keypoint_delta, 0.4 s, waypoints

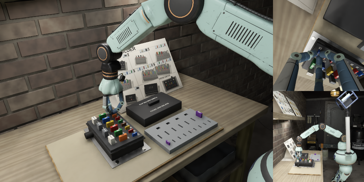R -134 470 781, -8 100 -3, 53 2 -84, 6, tips 0 -13 145, 7 8 144, -8 7 144. Base. Camera 555, -3 44 90, 100 6 0

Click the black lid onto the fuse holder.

R515460482511502508517501499t500499501i505500502m496501501 B500500500
